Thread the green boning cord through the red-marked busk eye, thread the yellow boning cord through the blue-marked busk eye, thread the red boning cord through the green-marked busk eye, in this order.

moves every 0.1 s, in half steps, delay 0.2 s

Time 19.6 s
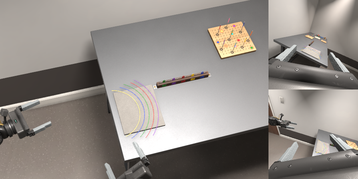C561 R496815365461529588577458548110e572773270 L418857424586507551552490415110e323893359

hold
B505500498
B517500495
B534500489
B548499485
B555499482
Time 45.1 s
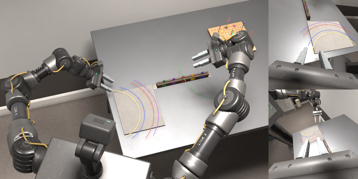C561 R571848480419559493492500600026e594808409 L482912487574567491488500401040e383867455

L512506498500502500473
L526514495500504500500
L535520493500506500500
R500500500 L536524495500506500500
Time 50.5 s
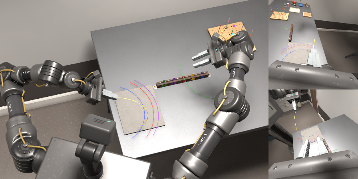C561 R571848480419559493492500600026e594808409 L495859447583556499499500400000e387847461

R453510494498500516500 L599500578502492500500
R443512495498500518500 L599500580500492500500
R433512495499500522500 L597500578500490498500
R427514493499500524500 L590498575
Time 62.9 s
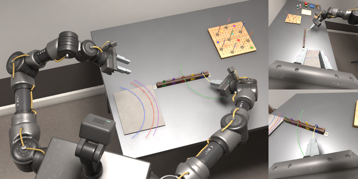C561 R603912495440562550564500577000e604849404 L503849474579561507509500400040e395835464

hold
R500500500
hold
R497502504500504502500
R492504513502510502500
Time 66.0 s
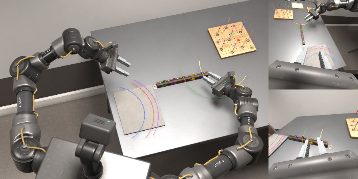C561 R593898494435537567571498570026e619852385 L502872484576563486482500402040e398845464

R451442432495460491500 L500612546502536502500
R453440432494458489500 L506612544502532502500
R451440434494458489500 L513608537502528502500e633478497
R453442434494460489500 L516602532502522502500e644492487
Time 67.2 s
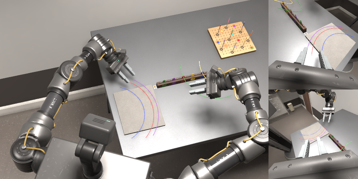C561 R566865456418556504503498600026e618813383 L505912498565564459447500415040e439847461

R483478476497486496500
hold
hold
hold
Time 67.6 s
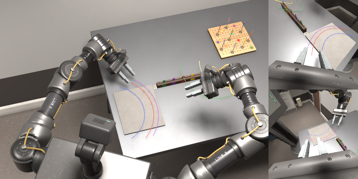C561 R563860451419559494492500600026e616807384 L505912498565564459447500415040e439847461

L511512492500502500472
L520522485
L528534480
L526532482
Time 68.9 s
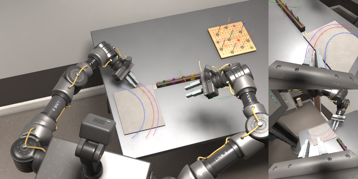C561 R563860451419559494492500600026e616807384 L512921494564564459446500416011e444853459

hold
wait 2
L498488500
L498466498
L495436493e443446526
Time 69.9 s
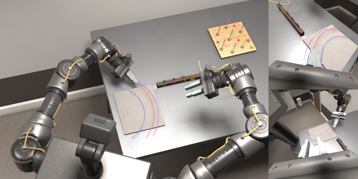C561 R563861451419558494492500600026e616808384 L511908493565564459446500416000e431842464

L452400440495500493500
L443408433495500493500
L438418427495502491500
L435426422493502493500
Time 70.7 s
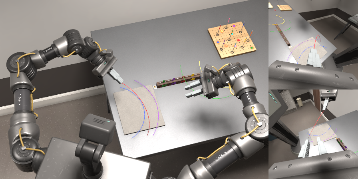C561 R563860451419558494492500600026e616808384 L491874468570556456447501415000e386838462

L516476433497476496500
R492502499 L551492457498464498500
R480504499500498502500 L571498475498460498500
R461506497 L584502481498458498500
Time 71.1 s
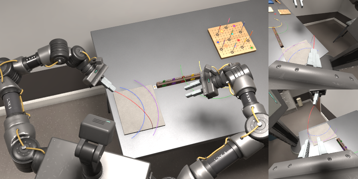C561 R562860451419559494492500600026e616808384 L489867454576554463456501410000e378842459

R449508495499500504500 L591510484498458498500
R437510494499500504500 L597514483500458498500
R431512493499500506500 L603514483500458500500
R429514493501500506500 L599512485500460500500
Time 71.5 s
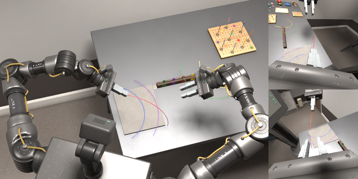C561 R555862450418557493492500600026e617812385 L505868450583553485482500402000e389846462

R432516493 L583506487500468500500
R443520493501500504500 L558502492502478500500
R455524496 L528500496
R467528498
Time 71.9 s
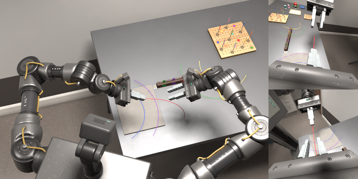C561 R542865449417555493491500600026e617817387 L523869447585553504505500400000e408845465

R478524499
R486516498
R494508499
hold
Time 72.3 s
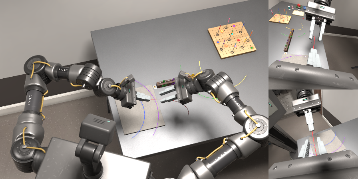C561 R536869448416554492491500600026e617820389 L524870447584553507508500400000e410845465

hold
hold
hold
hold
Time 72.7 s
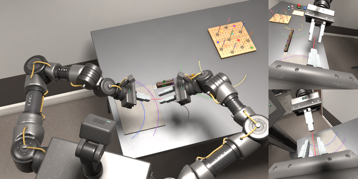C561 R535870448416554492491500600026e617821389 L525870447584553507508501400000e410845465

hold
hold
hold
hold
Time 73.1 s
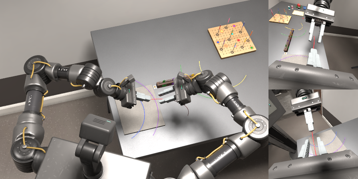C561 R535870448416554492491500600026e617821389 L525870447584553507508501400000e410845465

hold
hold
hold
R500500500500500500474
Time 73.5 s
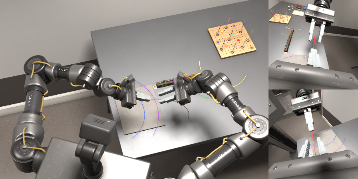C561 R535870448416554492491500600026e617821389 L525870447584553507508501400000e410845465

hold
hold
hold
hold
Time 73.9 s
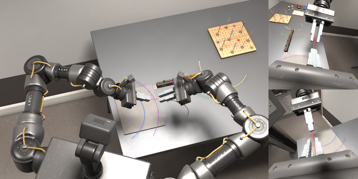C561 R535870448416554492491500600001e617821389 L525870447584553507508501400000e410845465

hold
L500500500500500500513
hold
hold
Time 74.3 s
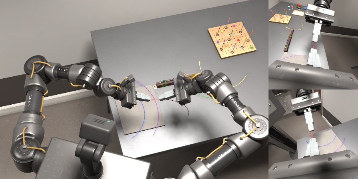C561 R535870448416554492491500600000e617821389 L525870447584553507508501400000e410845465

hold
L498498498500500500527
L484484498
R502500500 L463470497
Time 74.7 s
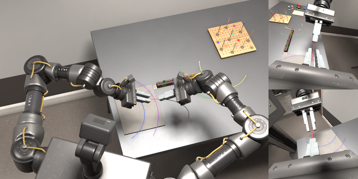C561 R535870448416554492491500600000e617821389 L525870447584553507508501400020e410845465

R515500510500504500500 L435466494498498502500
R533500522500508498500 L412474491499500506500
R557502537500510498500 L400482491499500508500e412458487
R573504547500512498500 L400488493499500508500e407462482
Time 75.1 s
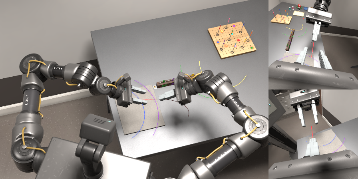C561 R537870449416554494493500600000e617821389 L516865446584554507509500400040e400839465

R586506557500514498500 L412492493499500508500
R593510563499516496500 L431494493499500506500
R597512564501518496500 L459496495
R597514564501518496500
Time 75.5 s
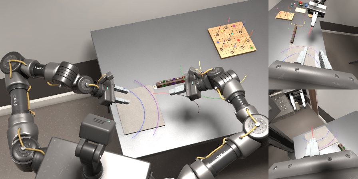C561 R551871459416555500501500600000e616819390 L498862445581558508509500400040e385833461

R589516551499520496500
R575518533499524496500
R535524491499532496500
R496524450499538496500
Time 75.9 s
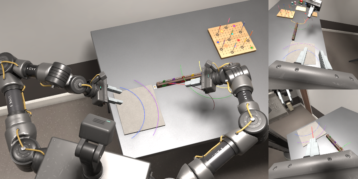C561 R569874470419557511513500599000e614819392 L495862445581559507509500400040e383833461

R464530424499540494500
R450534424499540494500
R443550449499540496500e533534425 L498500500
R443562479497538496500e518532465
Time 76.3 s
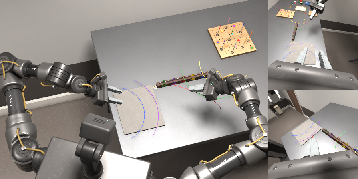C561 R568879461425560529537500593000e626827373 L495862444581559507509500400040e383833461

R447576509497538496500e503538504
R451586529497538496500e488546532
R462590549498536498500e481546555
R476588564498532498500
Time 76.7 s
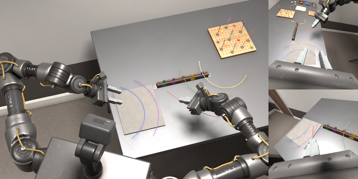C561 R558892458437562546559500581000e627834371 L495862445581559507509500400040e382833461

R491578572498526498500
R497566569500522498500
R503548556500516498500
R503536542500512498500
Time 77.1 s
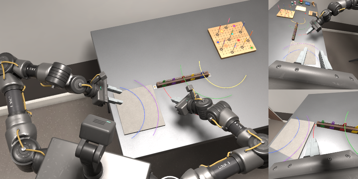C561 R554908470448564556574501568000e622842382 L495862445581559507509500400040e383833461

R503518524
hold
R500500502
hold
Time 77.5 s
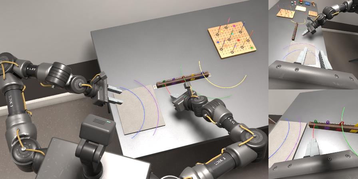C561 R554914477452565560578500562000e619845386 L495862445581559507509500400040e383833461

hold
R499498506
R498496512
R496494517
R496498517
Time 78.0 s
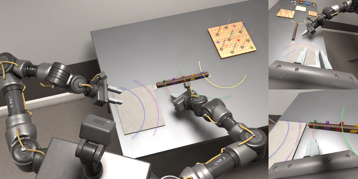C561 R554914478452564560578500562000e619845387 L495862445581559507509500400040e383833461

R494500515
R496500513
hold
hold
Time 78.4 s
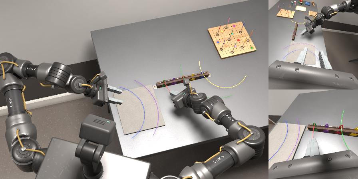C561 R553913481452564560578500562000e617845390 L495862445581559507509500400040e383833461

hold
R493500509502506500500
R486502520502512502500
R480504529504516503500
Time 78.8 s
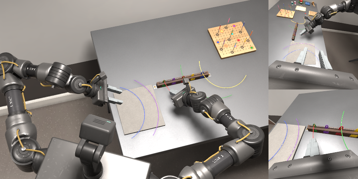C561 R553913482453564560579500562000e617845390 L495862445581559507509500400040e383833461

R480504533507518505500
R482502533511518507500
R484502532513518508500
R486502532515518508500
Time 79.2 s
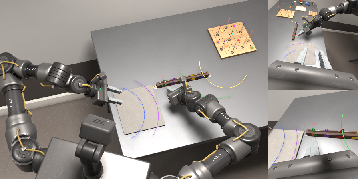C561 R549914488458560568585500553000e614849393 L495862445581559507509500400040e383833461

R488500530517518508500
R489498524517514508500
R492498517515510506513
R495498509
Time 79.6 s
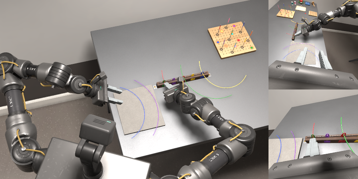C561 R547914493463551578590500543000e612856395 L495862445581559507509500400040e383833461

R499498504504502501500
hold
hold
R500500500
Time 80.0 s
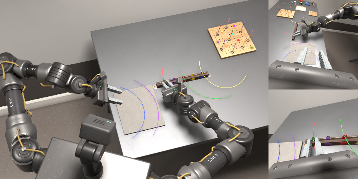C561 R546914495464547581591500541013e611858394 L495862445581559507509500400040e383833461

hold
hold
hold
R503484492
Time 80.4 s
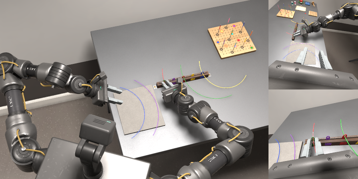C561 R546914495464547581591500541013e611858394 L495862445581559507509500400040e383833461

R508464481500500500537e516472486
R514440470498502498500e527448478
R515428462494500497500
R519418457487500496500
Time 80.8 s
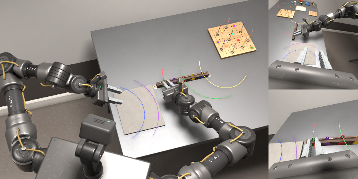C561 R548908492464547581591500541024e614853392 L495862445581559507509500400040e383833461

R519416457483500494500
R519416459483500492500
R517424461485500492500
R512438470487500494500
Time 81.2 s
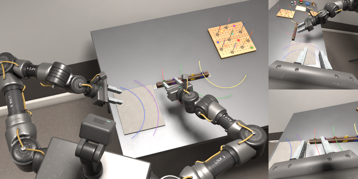C561 R551892484466555576591500540050e619839388 L495862445581559507509500400040e382833461

R509456479490500497500
R505474489
hold
hold
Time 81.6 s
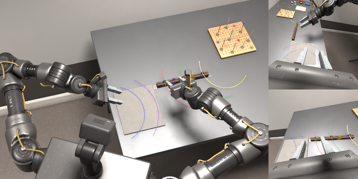C561 R553883479468561573591500540050e620830385 L495862445581559507509500400040e383833461

R500500500
hold
hold
hold
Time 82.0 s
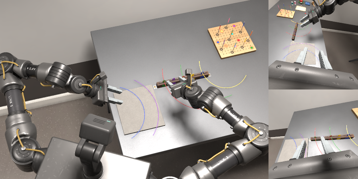C561 R553883479468561572591500540050e620830385 L495862445581559507509500400040e383833461

hold
hold
hold
hold
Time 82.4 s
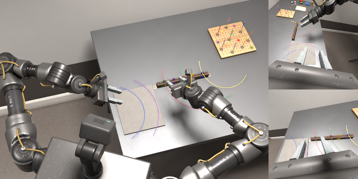C561 R553883479468561572591500540050e620830385 L495862445581559507509500400040e383833461

done
